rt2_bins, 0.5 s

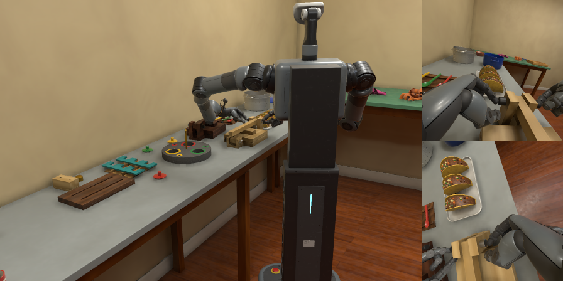R 526 163 88, 9 89 -45, 39 -45 -81, 2, tips 17 32 123, 24 58 125, 6 44 75, -13 40 67. L 585 287 79, -13 -76 -64, -96 25 -11, 4, tips 17 -32 123, 25 -60 125, 6 -44 75, -13 -40 67. Base. Camera -1693 234 712, 94 10 -31, 10 -99 -4

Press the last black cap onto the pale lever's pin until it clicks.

0 129 129 128 128 128 128 243 128 128 128 128 130 128 128 128 128 128 128 128 127 126 127 128 128 128 242 128 128 128 128 127 128 128 128 128 128 128 128 128 128 128
